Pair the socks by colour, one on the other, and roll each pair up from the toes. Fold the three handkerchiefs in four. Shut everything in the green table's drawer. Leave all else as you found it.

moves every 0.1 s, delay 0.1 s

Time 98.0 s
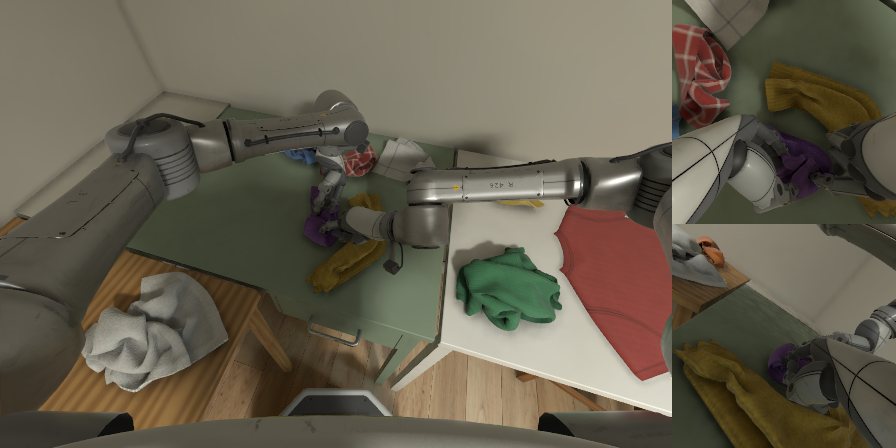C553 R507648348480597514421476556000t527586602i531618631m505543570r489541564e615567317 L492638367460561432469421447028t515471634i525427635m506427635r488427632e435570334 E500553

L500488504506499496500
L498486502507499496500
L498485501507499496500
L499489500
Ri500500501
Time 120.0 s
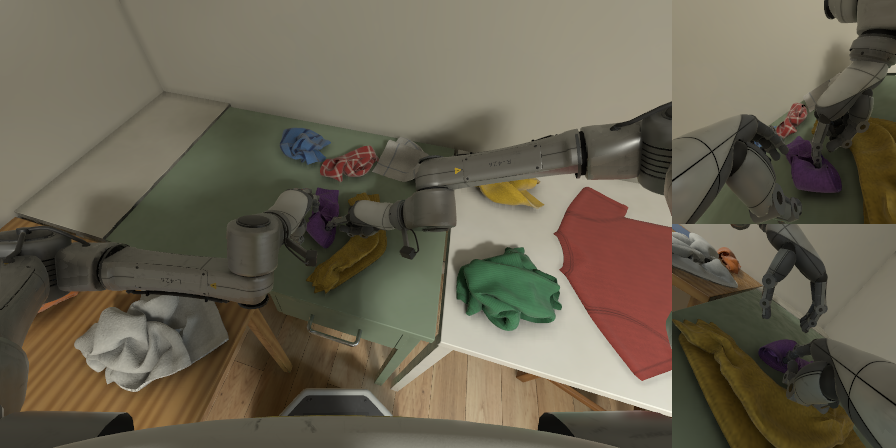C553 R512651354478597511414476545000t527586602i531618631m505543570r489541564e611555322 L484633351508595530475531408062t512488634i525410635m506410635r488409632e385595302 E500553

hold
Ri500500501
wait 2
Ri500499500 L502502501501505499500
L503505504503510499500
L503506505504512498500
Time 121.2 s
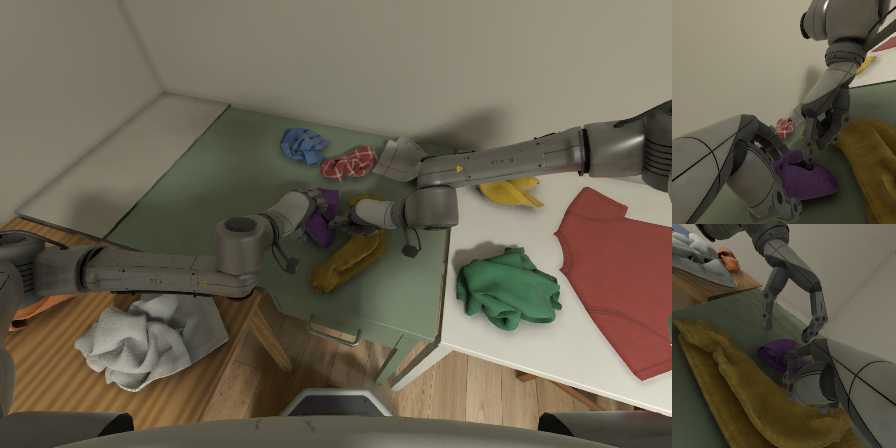C553 R514649354478597511414476545000t527586602i531618631m505543570r489541564e612553322 L487637355522591535452542423062t512488634i525410635m506410635r488409632e378592298 E500553

R509490500 L501506499
R509490498 L501507498
R510489497 L502507498500501500500
R511488496i500501500 L502507499
R512487495 L501505499
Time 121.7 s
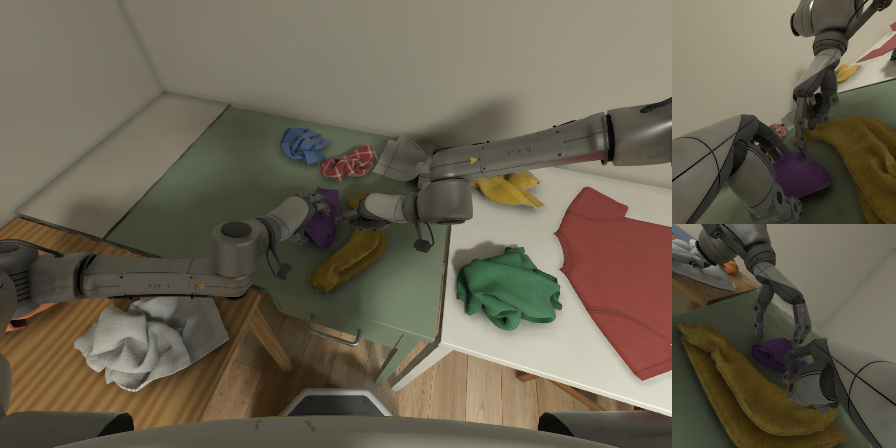C553 R519644354478597511414476545000t527586602i531618631m505543570r489541564e615546320 L487641354525590536448544427062t512488634i525410635m506410635r488409632e377594295 E500553

R512485495 L501503498
R513485493
R513485493
R509490494
hold
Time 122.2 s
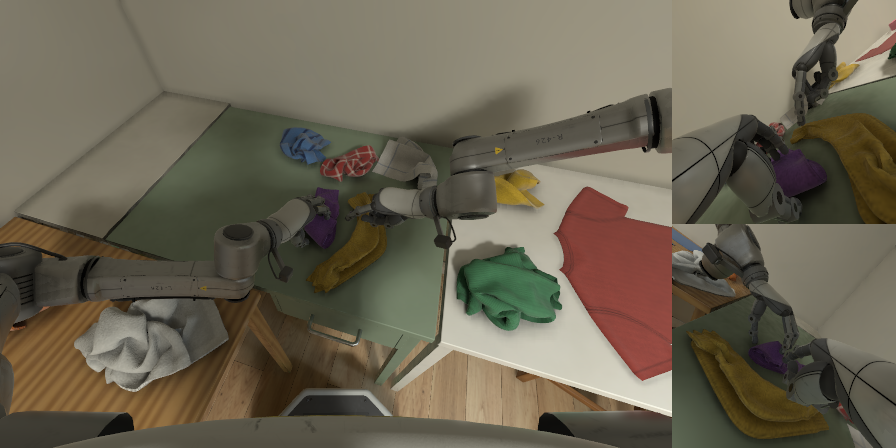C553 R525637351478597511414476545000t527586602i531619631m505543570r489541564e620537317 L488642354525590536448544427062t512488634i525410635m506410635r488409632e377595295 E500553

hold
hold
L500501501496501503500
R500499499 L501503501493502505500
L501503502492502507500
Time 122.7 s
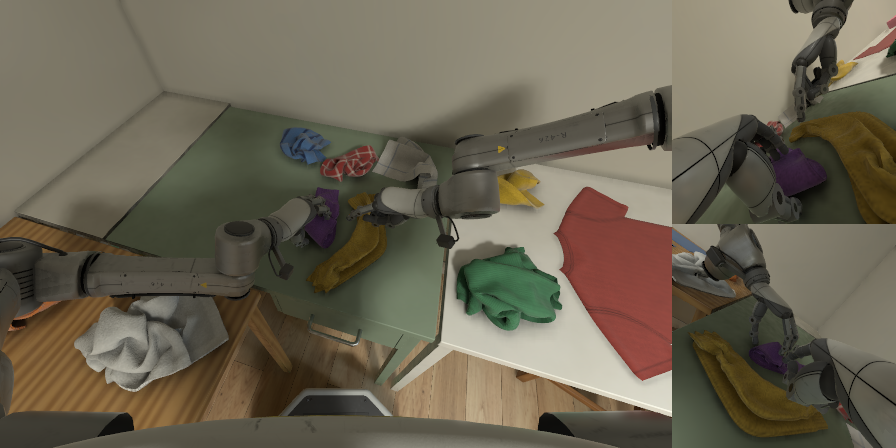C553 R525637351478597511414476545000t527586602i531619631m505543570r489541564e619537317 L488643354522592531445538426062t512488634i525410635m506410635r488409632e378592298 E500553

L500503502491502507500
L500503502491502507500e508473524
L501503501491502507500
L501503502491502507500
L501503502491502506500
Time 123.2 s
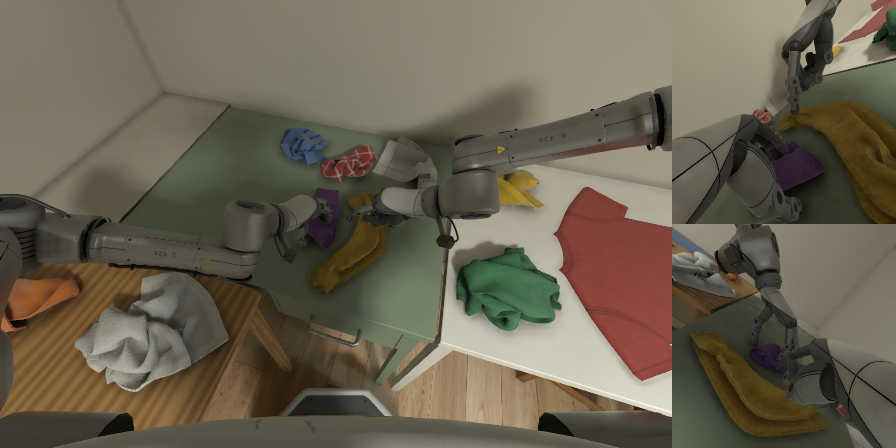C553 R525637351479597511414476545000t527586602i531619631m505543570r489541564e619537317 L488646355511598514439518423061t512487634i525410635m506410635r488409632e382580310 E500553

L500502501495502504500
hold
Lm501500501
hold
hold
Lt500498500i500502500m500502500r500502500
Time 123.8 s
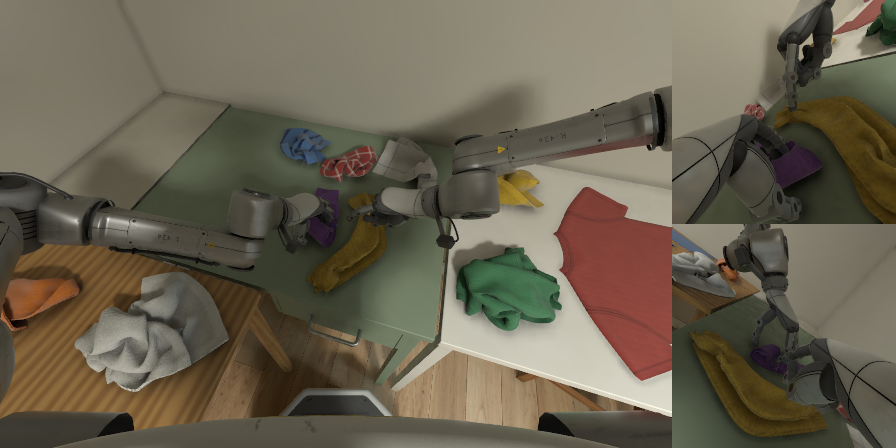C553 R525637351478597511414476545000t527586602i531619631m505543570r489541564e619537317 L488646355508599510437513423062t512488634i525410635m507410636r488409632e384576312 E500553

L501500500t501495501i500506501m500505500r500505500
L502500501501500499500m500505500
L502499501t501496500i500505500m500505500r500505500
Lt501496500i500506500m500505500r500505500
L501500501501500499500t501496500i500506500m500505500r500506500
L502499501t501496500i500506500m500505500r500506500
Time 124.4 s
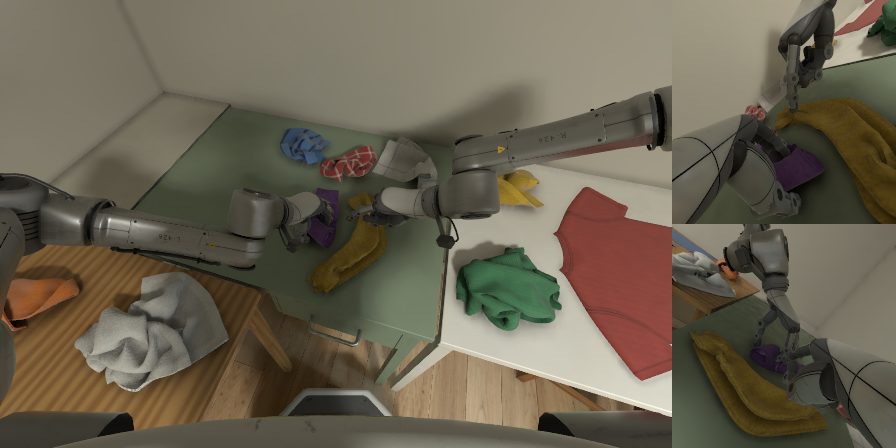C553 R525637351478597511414476545000t527586602i531619631m505543570r489541564e619537317 L488646356509599511437514424048t513481634i525418636m507417635r488417632e384577312 E500553

L502499500501500499500t501496500i500506500m500505500r500506500
L501499500t501496500i500506500m500505500r500506500
L501499501t501496500i500506500m500505500r500506500
L501499501501500499500t501495500i500507500m500505500r500506499
Lt501495500i500507500m500505500r500506499
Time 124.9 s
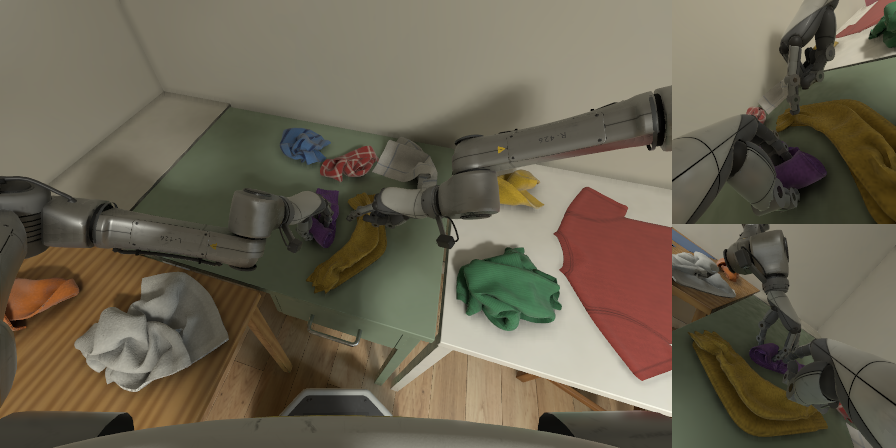C553 R525637351478597511414476545000t527586602i531619631m505543570r489541564e619537317 L489645357510599512437516424033t514476634i525428636m507424635r488427632e384578312 E500553

L501499500t501495500i500507499m500505500r500506500
L501499501501500500500t501495500i500507499m500505500
L501499501501500499500t501495500i500507500m500505500r500505500
L501499500501500499500t501494500m500505500r500506500
L501499500t501494500i500506500m500505500r500506500
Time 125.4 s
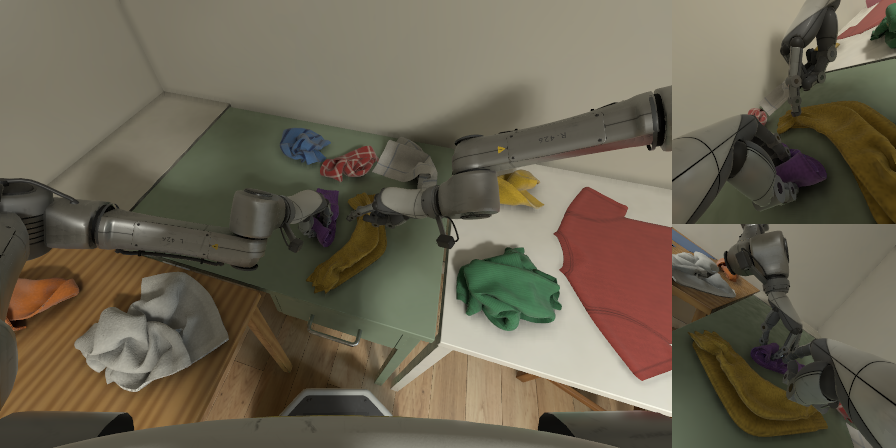C553 R525637351478597511414476545000t527586602i531619631m505543570r489541564e619537316 L490645358512598514437518424018t515469635i525437636m507432635r488435631e384579311 E500553

L501499501501500499500t501494500i500508499m500505500r500506500
L501499501t501493500i499508499m500506500r500506500
L501499501501500499500t501496499i499508498m500506499r500506499
L501499501i499508498m500507499r500507499
L501499501501500500500i499504499m500506500
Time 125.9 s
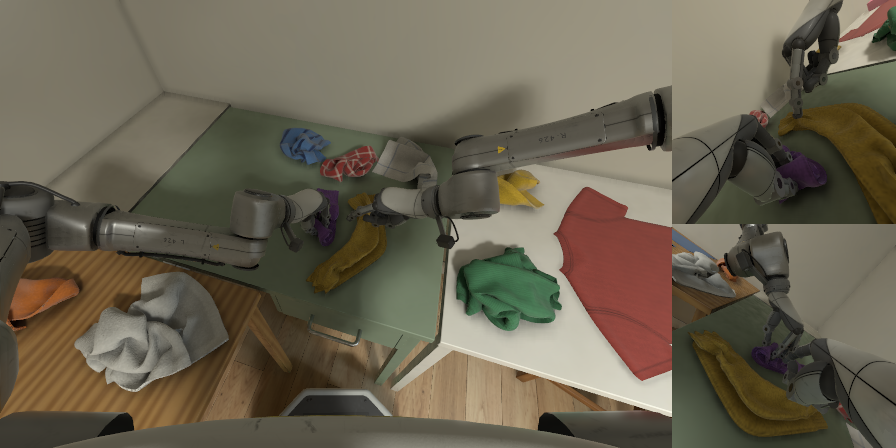C553 R525637351478597511414476545000t527586602i531619631m505543570r489541564e619537317 L491645359513598515438520424011t515469636i526443636m507439636r488444632e384580311 E500553

Lm500506500
Lm500507499
L500500499t502487497i498507497m499505497
Lt503472491i496515494m499508495
Lt505458483i494522490m499512493
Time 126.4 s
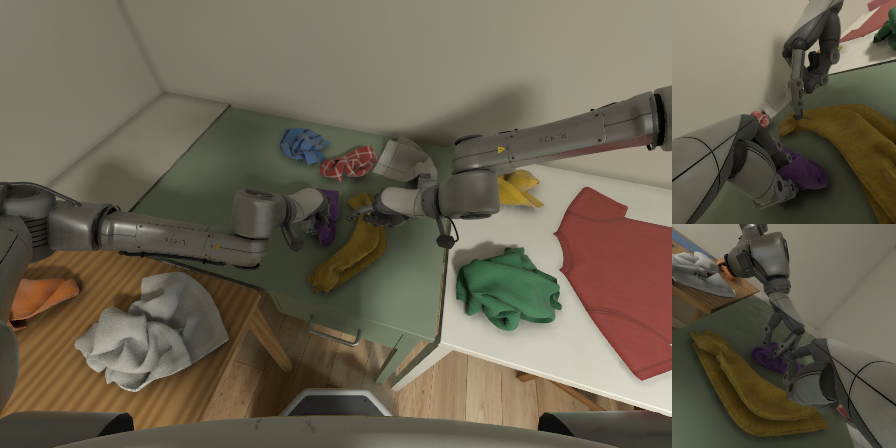C553 R525637351478597511414476545000t527586602i531619631m505543570r489541564e619537317 L491645359513598516438520425008t515468635i525445636m506443636r488448631e385580311 E500553

Lt506455480i494524488m499514493
Lt506456480
Lt506456479i493524488
Lt506456479m499515492
L500500499t505462484i495520491m499510494r500498500
L500501499t501483494i499500499m499495498r500491500
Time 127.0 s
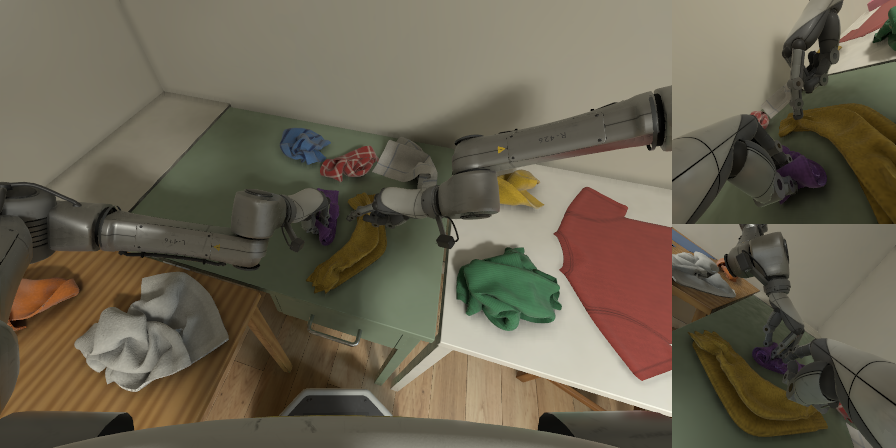C553 R525637351478597511414476545000t527586602i531619631m505543570r489541564e619537317 L491645359513598516438520425007t516467635i525445636m507443636r488446632e385580311 E500553

L500501498500499500500t499506499i500482501m499484499r500475500
L499501497499498501500t498515499i500478500m500481499r501478501
L498500497498498502500t497518500i499477498m500482499r501487499
L499499497497498502500i500487498m500489500r500492499
L499498497496498503500t500503500i500496499m500496500
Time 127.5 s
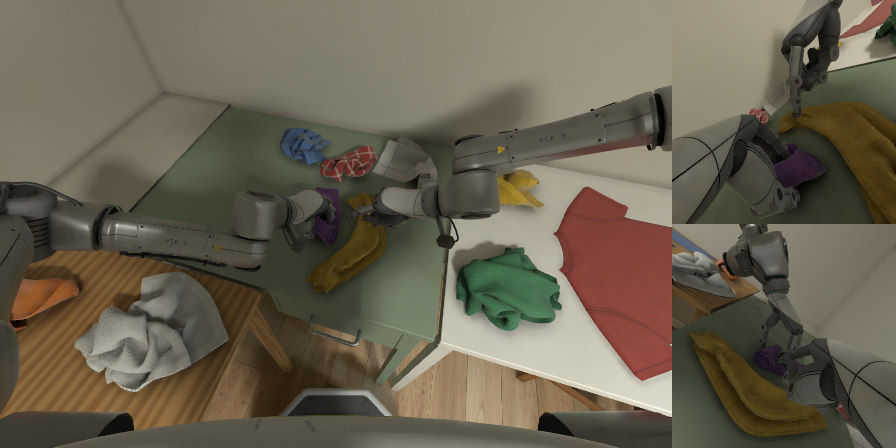C553 R525637351478597511414476545000t527586602i531619631m505543570r489541564e619537317 L490646358510599513439517422047t513481634i525417635m506418635r489421631e385580312 E500553

L499498497494498505500t500499500
L500498498492498506500
L500497498490498507500i500501500e515474520
L500496499488498509500
L500496499487498510500
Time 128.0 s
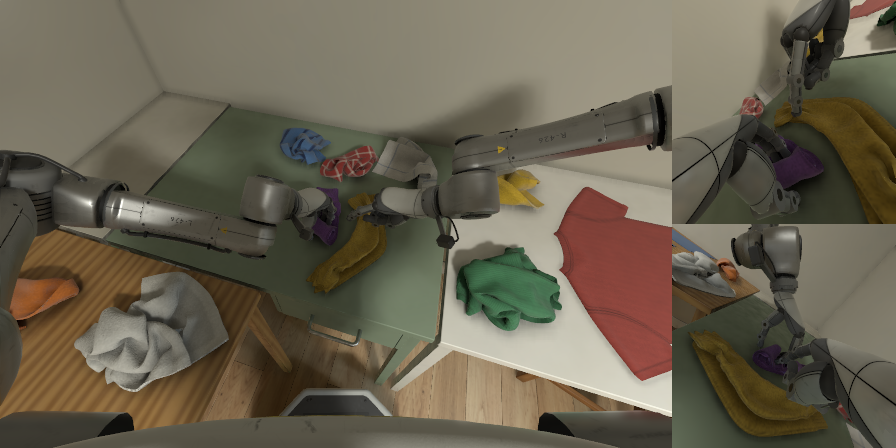C553 R525637351479597511414476545000t527586602i531619631m505543570r489541564e619537316 L489645357498600498442497419046t514480634i525418635m506418635r489418631e391568320 E500553

L500495499486498510500
L501495499485498511500m500501501
L501494500485498511500
L502494501484498511500
L502495502484498511500
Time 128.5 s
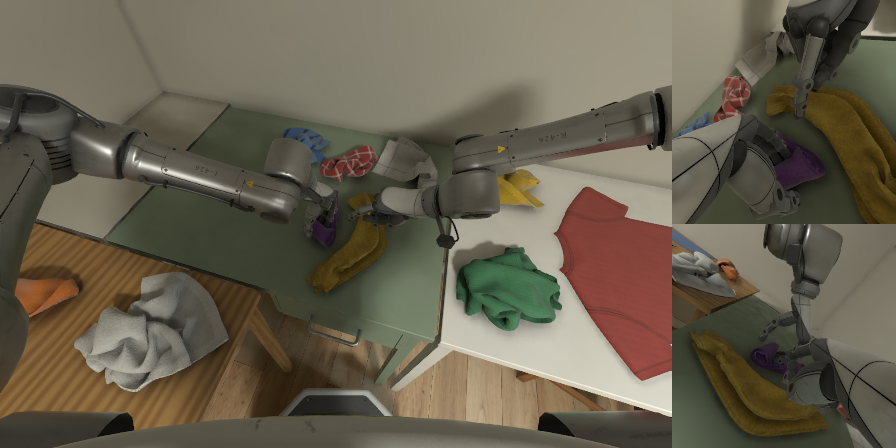C553 R525637351479597511414476545000t527586602i531619631m505543570r489541564e619537316 L489642356480594471448465422046t514480634i525418635m506419636r489418631e404554330 E500553

L502495502484497510500
L502496502485497510500
L503497503486498509500
L503497503488498507500
L502498501491498505500
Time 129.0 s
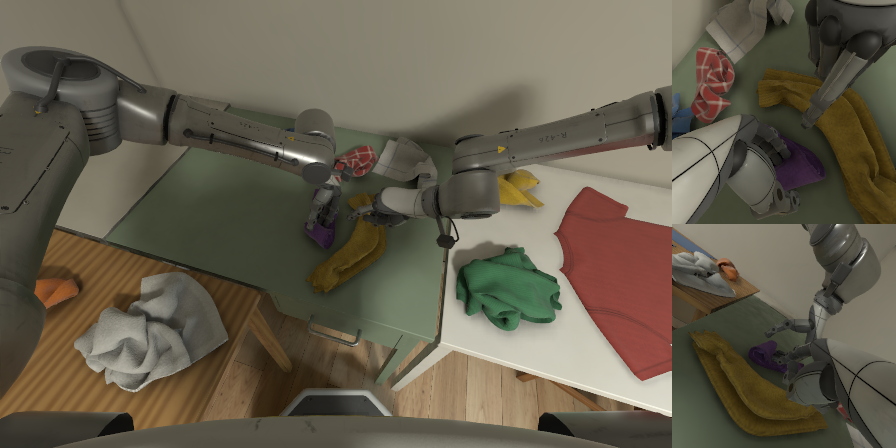C553 R525637351478597511414476545000t527586602i531619631m505543570r489541564e619537316 L490640357468578446460437433046t514480634i525418635m506419636r489418631e419549335 E500553

L500499500495499503500m501499499
hold
L499499499
hold
hold
L499500499502501500500t501497500i500503500m499503500r500503500
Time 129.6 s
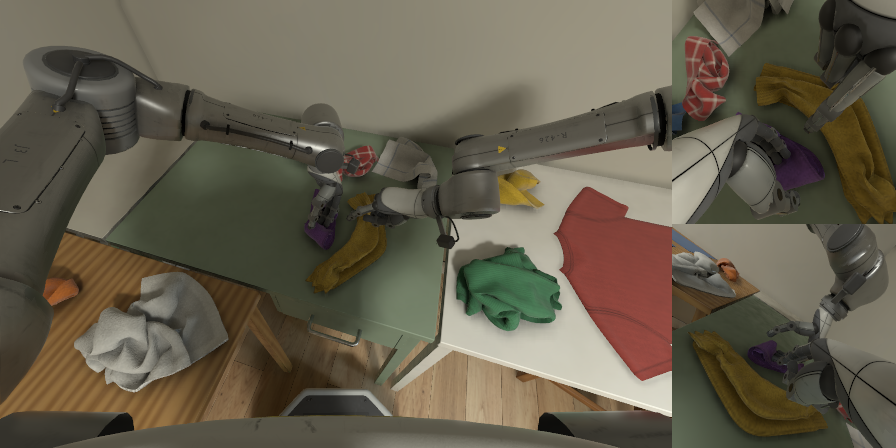C553 R525637351478597511414476545000t527586602i531619631m505543570r489541564e619537316 L490640357466574442462433436046t514480634i525418635m507418635r489418631e422549336 E500553

L499501499504503498500t501495500i500504500m499504500r500505500
L499502498507503496500i500504500m500504500
L498502498509502494500t501496500i500504500m500504500r500505500e487498497
L497502498509500494500t500497500i500504500m500504500r500504500
L498502498508500494500t500497500i500504500m500504500r500505500
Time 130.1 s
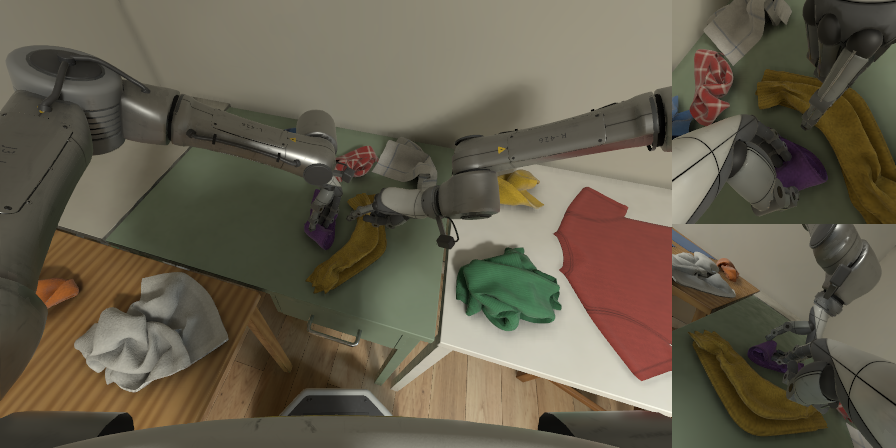C553 R525638351478597511414476545000t527586602i531619631m505543570r489541564e619537316 L490642357470583454455445430033t514474634i525425635m506425635r489425631e417549335 E500553

L499503497507500495500t501497500i500504500m500504500r500504500
L500502498505500496500t501497500i500504500m500504500r500504500
L500501499504500498500t501496500i500504500r500504500
L500501500503500499500i500504500m500504500r500504500
L500501500t501496500i500504500m500503501r500504500
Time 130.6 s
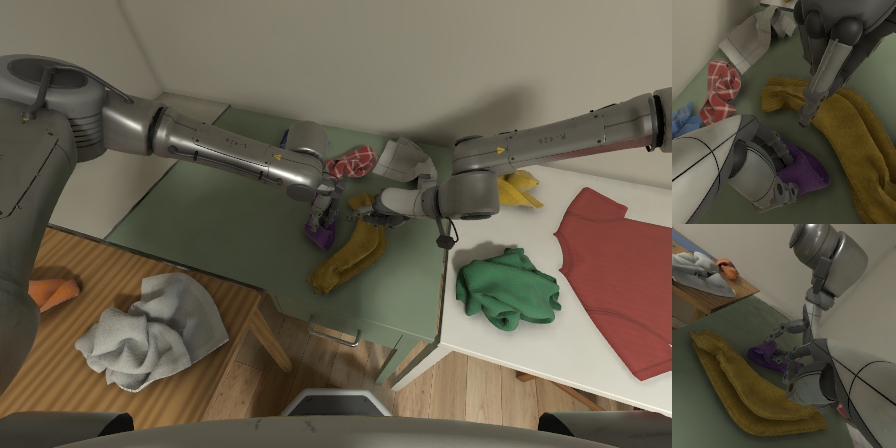C553 R525638351478597511414476545000t527586602i531619631m505543570r489541564e619537316 L490643358475589462452454425022t515470634i525431635m506431635r489432631e412551333 E500553

L500501501500500499500t501496500i500504500m500504501r500504500
L500501501i500504500m500504500r500504500
L500501500t501496500i500504500m500505500r500504500
L501501500t501496500i500505500m500505500r500505500
L501501501t501496500i500505500m500505500r500505500
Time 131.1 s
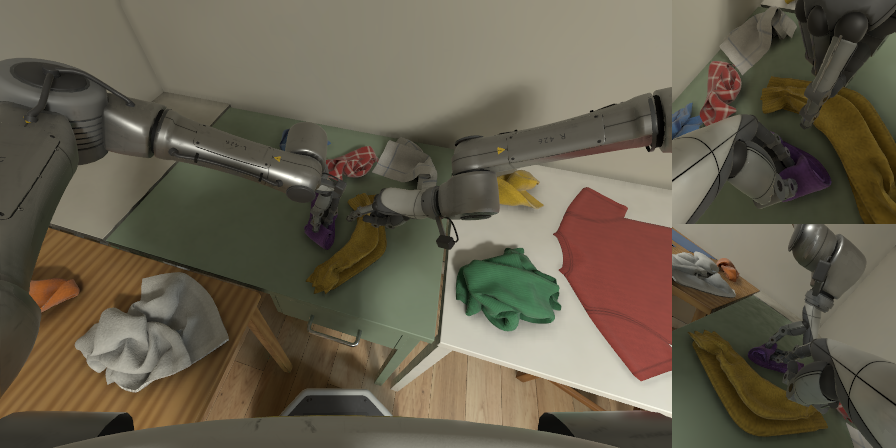C553 R525638351478597511414476545000t527586602i531619631m505543570r489541564e619537316 L491644358475589462452454425011t516465634i525438635m506437636r489438631e412552333 E500553

L501501502t501495500i500505500m500506500r500505500
Lt501495500i500505500m500506500r500505500
L500500500t501494500i500506500m500506499r500505500
Lt501493499i500506499m500507499r500505500
Lt501495499i500503499m500503499r500504500
